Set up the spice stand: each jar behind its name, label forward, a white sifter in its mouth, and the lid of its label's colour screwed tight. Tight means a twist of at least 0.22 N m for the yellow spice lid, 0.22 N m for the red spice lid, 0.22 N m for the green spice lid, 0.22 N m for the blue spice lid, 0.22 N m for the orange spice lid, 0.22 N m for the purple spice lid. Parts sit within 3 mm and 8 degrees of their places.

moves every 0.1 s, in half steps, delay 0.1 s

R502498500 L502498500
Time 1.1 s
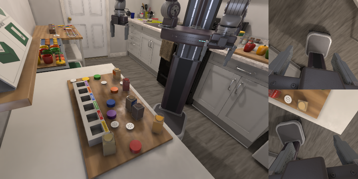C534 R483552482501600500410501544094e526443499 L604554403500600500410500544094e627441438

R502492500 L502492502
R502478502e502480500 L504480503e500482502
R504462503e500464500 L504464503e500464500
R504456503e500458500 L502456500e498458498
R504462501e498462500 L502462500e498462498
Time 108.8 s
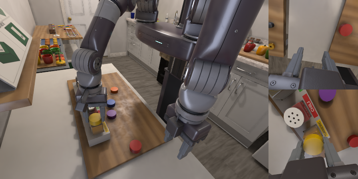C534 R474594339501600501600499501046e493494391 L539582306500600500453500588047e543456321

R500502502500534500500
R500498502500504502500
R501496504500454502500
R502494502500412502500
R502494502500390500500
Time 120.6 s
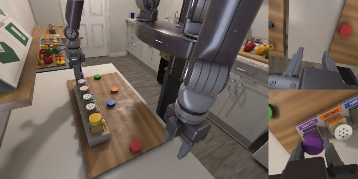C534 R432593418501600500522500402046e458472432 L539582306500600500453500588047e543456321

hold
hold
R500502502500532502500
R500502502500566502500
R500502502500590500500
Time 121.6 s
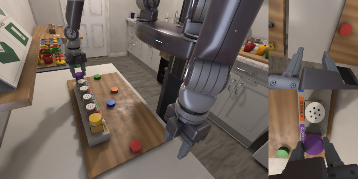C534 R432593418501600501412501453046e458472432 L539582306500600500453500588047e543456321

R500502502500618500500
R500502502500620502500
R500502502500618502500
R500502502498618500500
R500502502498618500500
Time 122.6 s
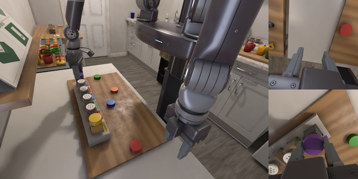C534 R432593418501600501516499599046e458472432 L539582306500600500453500588047e543456321

R499502504500618502500
R499502504500618502500
R499502504500620500500
R499502504498620500500
R499502504500618502500
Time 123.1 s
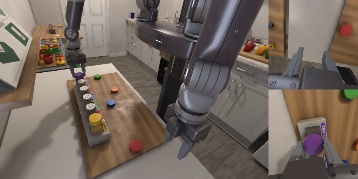C534 R432593418501600500598499519046e458473432 L539582306500600500453500588047e543456321

R500502502500618502500
R502502502500620502500
R501502504500614500500
R499502504500590500500
R501502504500562500511
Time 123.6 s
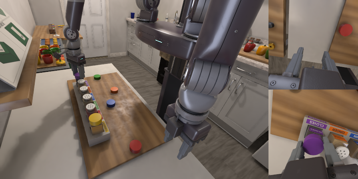C534 R432594418501600500575500434046e458473432 L539582306500600500453500588047e543456321

R502502502500532502500
R500502502500512502500
R500498502
R502496502500492500500
R502496502500452500500
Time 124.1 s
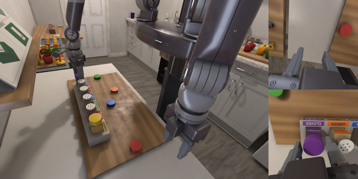C534 R432594418500600500570500429057e458473432 L539582306500600500453500588047e543456321

R500496502500412500500
R500498502500392500500
R500498502500384500500
R502498502500382500500
R502498502500382500500
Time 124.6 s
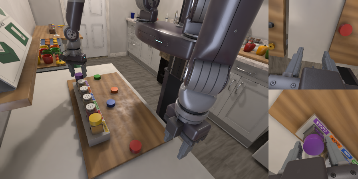C534 R432594418500600501597500525057e458473432 L539582306500600500453500588047e543456321

R502498502500382500500
R502498502500384500500
R500500502500384500500
R500500502500384500500
R502498502500394500500
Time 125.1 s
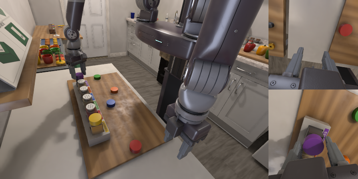C534 R432594418500600500522500597057e458473432 L539582306500600500453500588047e543456321

R502498502500408500500
R502498502500432500500
R502498502500452500480
R502500502500474500500
R502500502
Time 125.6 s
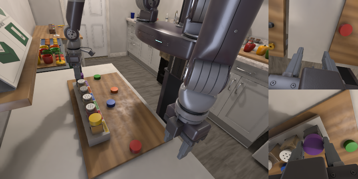C534 R432594418500600500475500597046e458473432 L539582306500600500453500588047e543456321

hold
R502500502500508500500
R502500502500544500500
R502502502500582500500
R502502502498604500500
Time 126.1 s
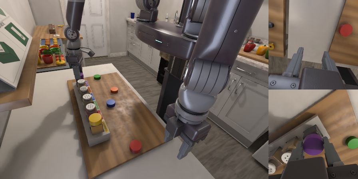C534 R432594418500600501506499600046e458473432 L539582306500600500453500588047e543456321

R502502502498614500500
R500502502498620500500
R500502502498620500500
R502502502498618500500
R502502502500618502500
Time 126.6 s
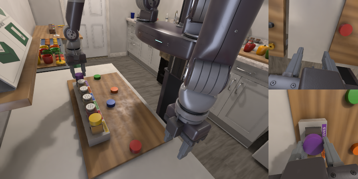C534 R432594418501600501592499540046e458473432 L539582306500600500453500588047e543456321

R502502502500618502500
R500502502498616502500
R500502502498606500500
R500502502500592500500
R500502502500574502500
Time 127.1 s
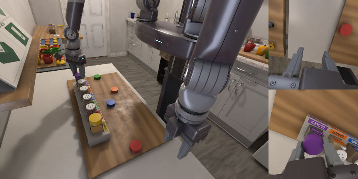C534 R432594418501600501583500444047e458473432 L539582306500600500453500588047e543456321

R502500502500556502500
R502500502500534500500
hold
hold
R502500502500502500513
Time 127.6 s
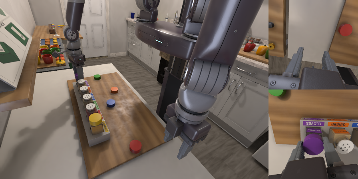C534 R432594418500600501565500424046e458473432 L539582306500600500453500588047e543456321

hold
hold
hold
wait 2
R502484502
R501468504500498500504
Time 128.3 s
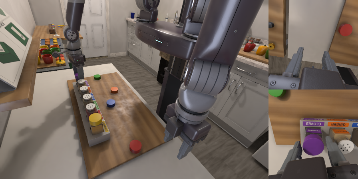C534 R432594418501600501565500424059e458472432 L539582306500600500453500588047e544456321

R505464511500486500500
R509468521500470500500
R516480541500444500500
R522494556500422500500
R524500562500412500500
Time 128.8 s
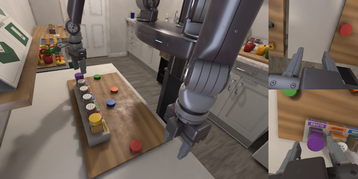C534 R434587424500600500586500448063e460465438 L539582306500600500453500588047e544456321

R525506566500408498500
R529528569500408498500
R530552573500412500500
R534574586502428500500e463556549 Le500500502
R537582592502448500500e451568558 Le499500504
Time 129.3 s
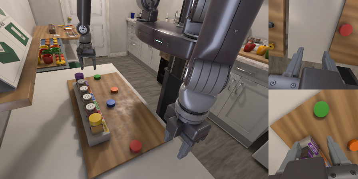C534 R443597446501600500594499533063e455471449 L539582306500600500453500588047e544456321

R528564571500468500500e467556550 L500498502
R514534540500486500500e488534531
R506512517502496502500e498514512
R503502505e500504502
Re498502498
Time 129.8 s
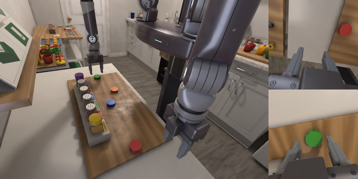C534 R447607456500600500588500547063e450479457 L538582306500600500453500588047e544456322

hold
hold
R502514500
R502530498
R502536498
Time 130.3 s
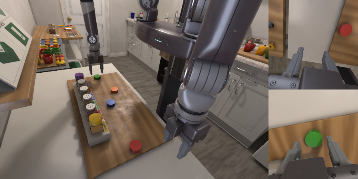C534 R447609456500600500588499547063e449483456 L538582306500600500453500588047e544456322

R500534500
R500522502
R502510502
hold
hold
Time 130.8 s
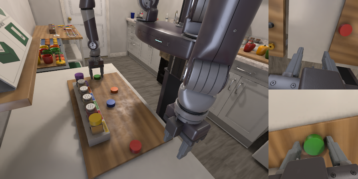C534 R447616456500600500588499547063e449488456 L538582306500600500453500588047e544456322

R502498500500500500478
hold
hold
hold
R502498502500500500494
hold
